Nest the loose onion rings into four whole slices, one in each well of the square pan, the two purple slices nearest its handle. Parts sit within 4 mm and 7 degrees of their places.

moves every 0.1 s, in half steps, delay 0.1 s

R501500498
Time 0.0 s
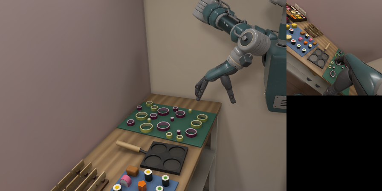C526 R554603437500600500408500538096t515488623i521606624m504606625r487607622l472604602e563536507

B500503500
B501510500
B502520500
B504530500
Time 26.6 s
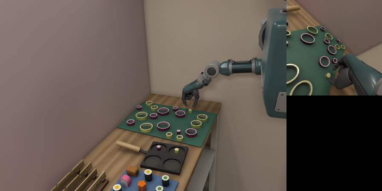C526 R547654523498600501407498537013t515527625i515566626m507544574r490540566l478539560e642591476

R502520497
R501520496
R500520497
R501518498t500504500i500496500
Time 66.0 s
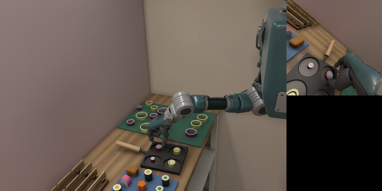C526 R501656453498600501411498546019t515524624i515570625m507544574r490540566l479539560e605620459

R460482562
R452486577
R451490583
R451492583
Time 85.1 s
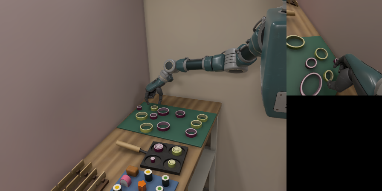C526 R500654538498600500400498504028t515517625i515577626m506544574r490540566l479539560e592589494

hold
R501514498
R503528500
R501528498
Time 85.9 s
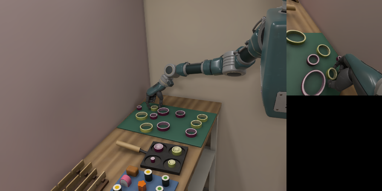C526 R501661538498600500400498504023t515521625i515573626m506544574r490540566l479539560e590592492

Rt500501499i500496499
Rm500500499r500500499l500500499
hold
R501496498
R502488497m500500499r500500499l500500499
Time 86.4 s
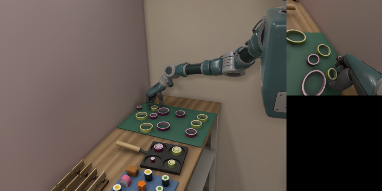C526 R501661538498600500400498504022t515520624i515571625m506544573r490540565l479539559e589592492

R502478497
R503470492
R503462482
R504460464500502500500
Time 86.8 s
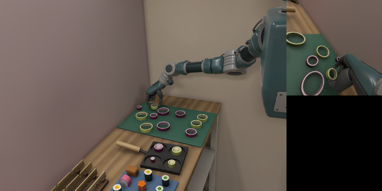C526 R501658538498600500400498504022t515520624i515571625m506544572r490540565l478539558e591591493

R506464443500506500500
R509474418500508500500
R512484401500508500500
R513492393500510500500
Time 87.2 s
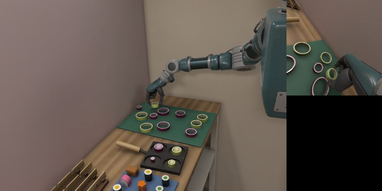C526 R502650526498600500400498508022t515520624i515571625m506544572r490540565l478539558e602588495

R511494392500510500500
R511494392500510500500
R511494395500510500500
R511496395498510499500
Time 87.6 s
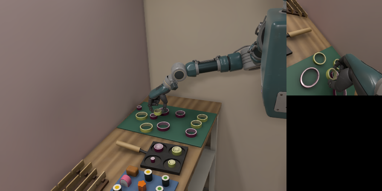C526 R504649503498600501401498515022t515520624i515571625m506544572r490540565l478539558e611588493

R513498393498510499500
R513500393500510500500
R511500395500510500500
R511502395500508500500
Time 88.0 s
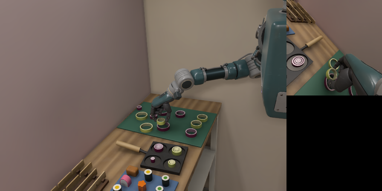C526 R507649480498600501402498522022t515520624i515571625m506544572r490540565l478539558e614595487

R513504393500508500500
R513504393500510500500
R511504395500510500500
R511506395500510500500
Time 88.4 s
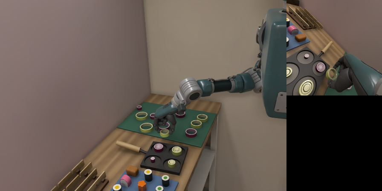C526 R509649458498600501404497529022t515520624i515571625m506544572r490540565l478539558e613607476

R513508396501508498500
R512508405501508498500
R508508420500508500500
R506506443
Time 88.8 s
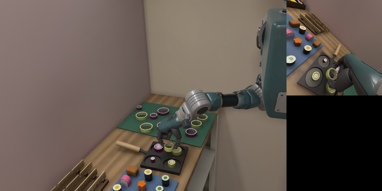C526 R512650436498600501406498535022t515520624i515571625m506544572r490540565l478539558e610618461

R504504464500502500500
R504502481
hold
hold
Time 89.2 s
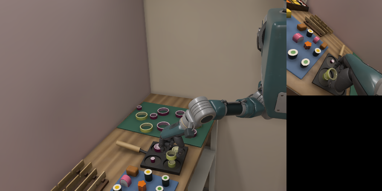C526 R512651427498600501407497538022t515520624i515571625m506544572r490540565l478539558e610621454

hold
hold
hold
R500502500
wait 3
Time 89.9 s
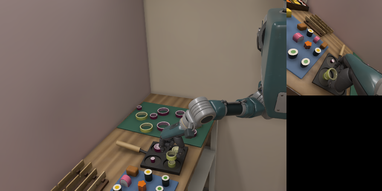C526 R512652427498600501407497537022t515520624i515571625m506544572r490540565l478539558e610621454

R500514497
R500528497
R501530496
R500524497
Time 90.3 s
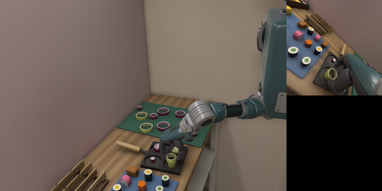C526 R512656427498600501407498537022t515520624i515571625m506544572r490540565l478539558e610621454

R500518497
R501518498t501502500i500499500e501496506
R501514498t500501500
R501508498t500499500i500501500
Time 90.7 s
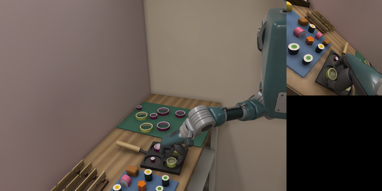C526 R512660427498600501407498537022t515520624i515571625m506544572r490540565l478539558e611621454

Rt500498500i500501500
R500500497t500497500i500502500
Rt500497500i500503500
Rt500499500i500504500m500500501
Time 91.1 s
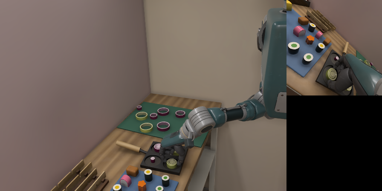C526 R512661427498600501407498537025t515518624i515573625m506544572r490540565l478539558e611621454

R501498498r500500501l500500501
R501490498
R501480498m500500501
R499472502r500500501
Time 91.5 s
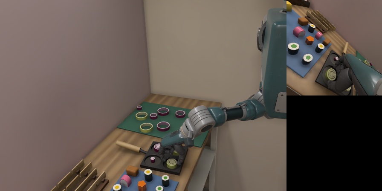C526 R512659427498600501407497537027t515517624i515576625m506544573r490540565l478539559e611621454

R497470510500496500500t500503500i500497500m500500501
R491474530500488500500t500505500i500495500
R485484551501482498500i500495500
R479490574503476500500t500501500i500497500
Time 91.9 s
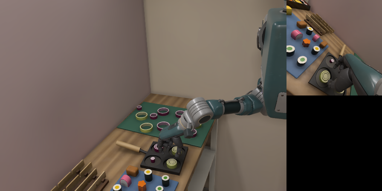C526 R511654432498600501405498532023t515520624i515573626m506543574r490540566l478539559e610619458

R474492587503470500500t501506500i501493499m500500499r500500499l501500499
R471490595503468500500t500499500i500499500m500500501r500501500l501500500
R471490595506468499500t500504499i500495499m500500499r500500499
R472492593507470500500t500499500i500503500m500500501r500500501l500500501
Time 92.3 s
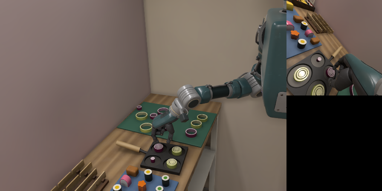C526 R505652452498600503401498510018t515523624i515569625m506543574r490540566l479539559e608609475

R474494592507470500500i500502500
R475496593509470501500
R474496595512472501500
R474496595513472502500
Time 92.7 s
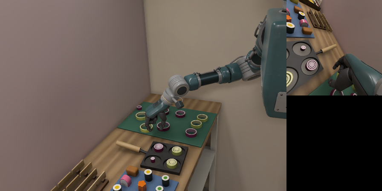C526 R499652473497599509401498488019t515523624i515571625m506543575r490540566l479539560e605596489

R474498592514472505500
R475500590515472506500
R476500591516472504500
R475502593518474506500
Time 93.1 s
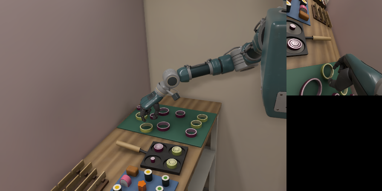C526 R493652495491598519406498467019t515523624i515571625m506543575r490540566l479539560e600588495

R475502590519474508500
R475504590519474511500
R476504591521474512500
R476506591522476514500
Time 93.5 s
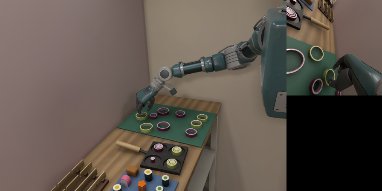C526 R487653517480594529414497450019t515523624i515571625m506543575r490540566l479539560e593586496

R477506590521476515500
R481506582520478514500
R485506568518482513500
R489506546515488510500
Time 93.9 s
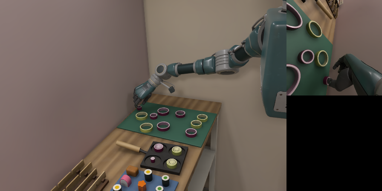C526 R481654536465586538423497436019t515523624i515571625m506543575r490540566l479539560e582589493

R495504528510492507500
R499500512
hold
R501498496502500501500
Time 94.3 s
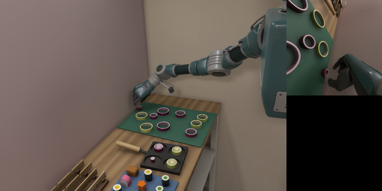C526 R480655543460582540427497432019t515523624i515571625m506543575r490540566l479539560e574589491

hold
hold
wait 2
R503496495
R503494495
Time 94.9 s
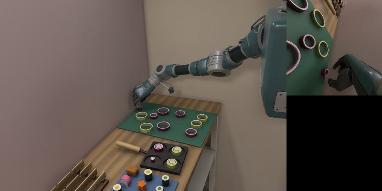C526 R479655542459582541427497432019t515523624i515571625m506543575r490540566l479539560e574590490

hold
hold
hold
R505512493
R507526493
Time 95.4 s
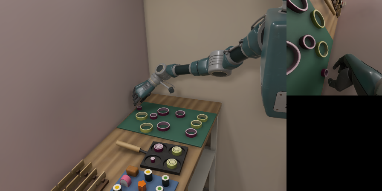C526 R480654542459582541427497432019t515523624i515571625m506543575r490540566l479539560e574590491

R506528495
R503518495t500502500i500498500
R502512494t500504500i500496500
R502508497t500504500
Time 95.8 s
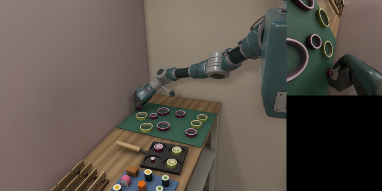C526 R480660542459582541427497432019t515523624i515571625m506543575r490540566l479539560e572591489

Rt500504500i500496500
Rt500503500i500496500
Rt500501500i500499500m500500499r500500499
Rl500500499
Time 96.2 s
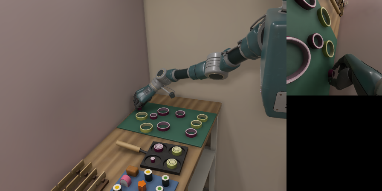C526 R480661542459582541427497432013t515527624i515567626m506543574r490540566l479539560e570591488

R503496495m500500498r500500498
R503488495t500502500i500498500
R502478497l501500499
R503468492m500500499
R504460484500502500500i500497499
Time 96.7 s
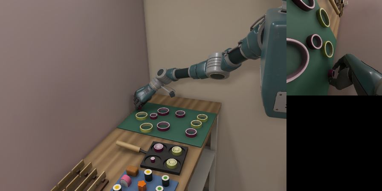C526 R480660542459582541427498432013t515527625i515567626m506543573r490540565l478539559e572591489

R506460465501506498500
R508462444501510498500e570490523
R511474419500516500500e575484522
R512484401500518500500
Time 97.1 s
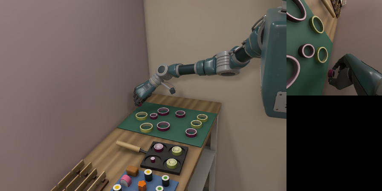C526 R481652535462582543424499435013t515527625i515566625m506543572r490540564l479539558e585590493

R511492392500518500500
R510492394499518502500
R511494395499518502500e531534478
R513494396500520500500
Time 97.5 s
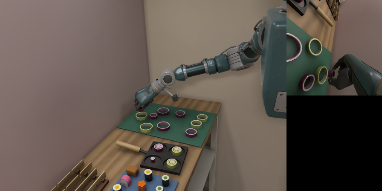C526 R484650514468582548416498446013t515527625i515566625m506543572r490540564l479539558e597588495

R513496396500522500500
R512496398502520501500
R513498399502520501500
R513500399500520500500
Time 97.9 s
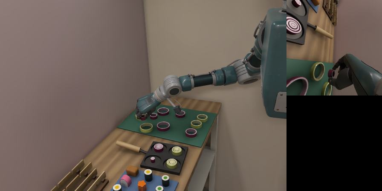C526 R487649491474582551409498458013t515527625i515566625m506543572r490540564l479539558e602601485

R513502396500520500500
R513502396501520498500
R513504396501520498500
R513504396502520501500
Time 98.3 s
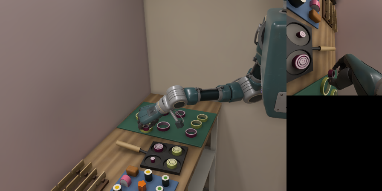C526 R490649469482582554404498472013t515527625i515566625m506543572r490540564l479539558e601614469

R511506395502518501500
R512508398501518498500
R510506407501516498500
R511506419500514500500
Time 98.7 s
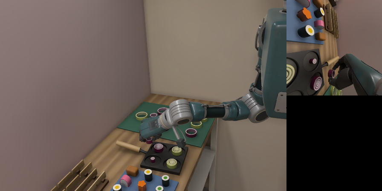C526 R493650447490582556401498486013t515527625i515566625m506543572r490540564l479539558e598624450

R508506441500510500500
R505506462500508500500e491506479
R504502481e491500499
R500500493
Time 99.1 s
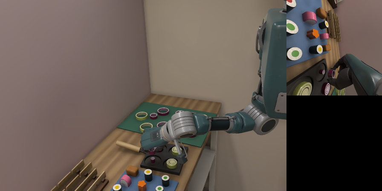C526 R494652433495582557400498495013t515527625i515566625m506543572r490540564l479539558e596627439

hold
hold
hold
hold
R501500498
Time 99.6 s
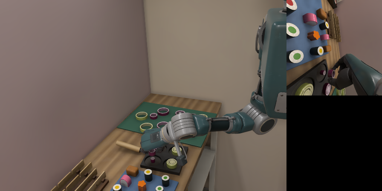C526 R494652433495582557400498495013t515527625i515566625m506543572r490540564l479539558e595627439

R500502500
hold
hold
hold
R502514497
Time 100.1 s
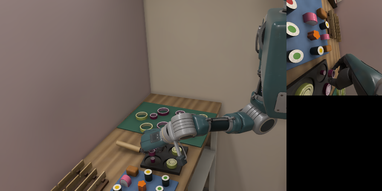C526 R494652433495582557400498495013t515527625i515566625m506543572r490540564l479539558e595627439

R501528496
R501528496
R501522498
R501522498
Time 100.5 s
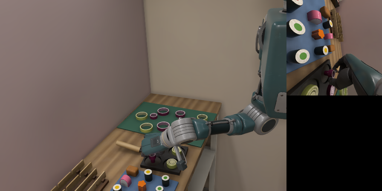C526 R494657433495582557400498495013t515527625i515566625m506543572r490540564l479539558e596627438

R501524498i500499500
R500516497t500501500
R500508497t500499500i500501500
Rt500498500i500501500
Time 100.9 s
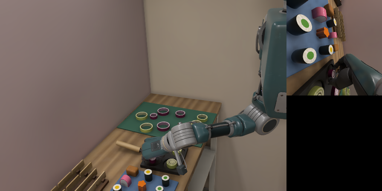C526 R494661433495582557400498495014t515526625i515567626m506543572r490540564l479539558e597627438

R501500498t500498500i500502500
R501500498t500497500i500503500
Ri500502500m500500501
R501498498t500499500r500500501l500500501
R501490498m500500502
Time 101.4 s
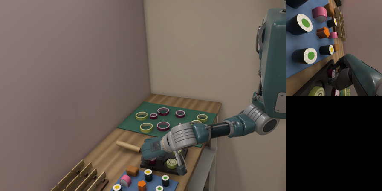C526 R494662433495582557400498495018t515523625i516569625m506543572r490540564l479539558e597627438

R501480498
R500472503500502500500r500500501l500500501
R500468510499504502500t500498500i499502500
R502470528495510504500t500494500i499507500
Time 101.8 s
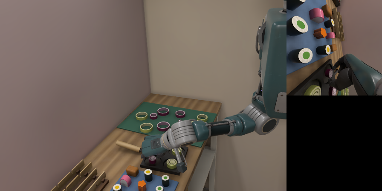C526 R494658433496582557400498496018t515523625i516570626m506543574r490540566l479539559e597627438

R504476552489516505500
R505482575485524507500i500505500
R505486592483530507500e507494532
R506490598481530509500
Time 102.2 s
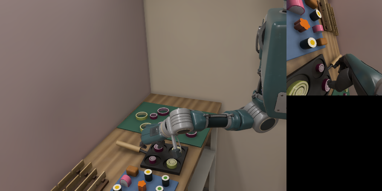C526 R495653444499586551400494508027t515518625i515576626m506543574r490540566l479539560e598626441

R505492600481530509500
R506494598481532509500
R505494600483532510500
R508496599483532510500
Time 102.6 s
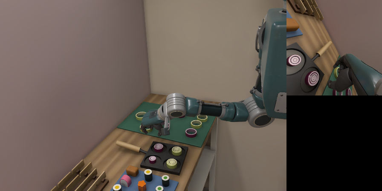C526 R496652466504593537406491532028t515517625i515577626m506543574r490540566l479539560e598625447

R508498599481532509500
R506500598480530510500
R505502600481530509500
R508504599481532509500e481488530
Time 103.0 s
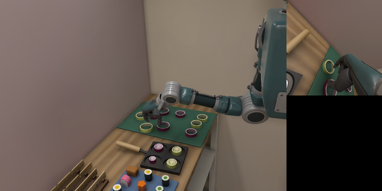C526 R497652488504598522417491555028t515517625i515577626m506543574r490540566l479539560e596623452

R507504596483532510500
R507504586484528508500
R508506572487522508500
R505504551491516506500
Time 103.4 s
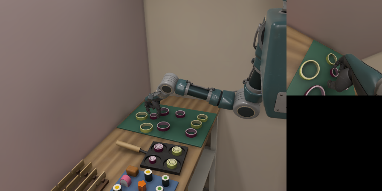C526 R498653508501600507432496573028t515517625i515577626m506543574r490540566l479539560e591621458

R502502531495510504500
R501500513499506502500
hold
hold
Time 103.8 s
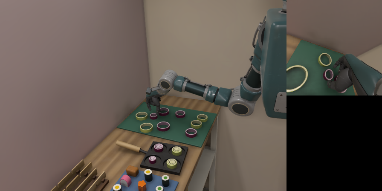C526 R499654517498600502439498579028t515517625i515577626m506543574r490540566l479539560e589619460

R500512497
R498524499
R498526499
R500520497t500505500i500497500
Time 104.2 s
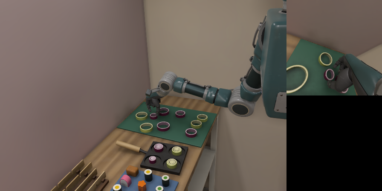C526 R498657517499600502439498579028t515517625i515577626m506543574r490540566l479539560e588620460

R501514496t500507500i500494500
R501508498t500507500
R501502498t500506500i500494500
Rt500502499i500498499
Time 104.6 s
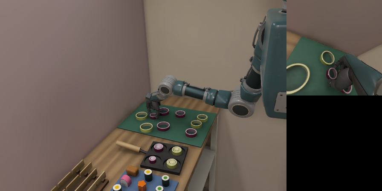C526 R498661517498600502439497579021t515522625i515573626m506543574r490540566l479539560e588620459

Rm500500499r500500499l500500499
hold
R501498498
R501490498
R502480497
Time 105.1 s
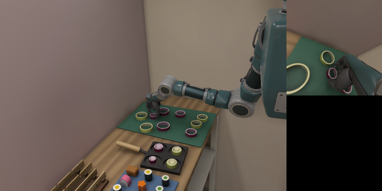C526 R498661517499600502439498579021t515522624i515573625m506543573r490540565l478539559e588620459

R500468493500498500500
R500462486
R499462467500496500500
R498466444500492500500
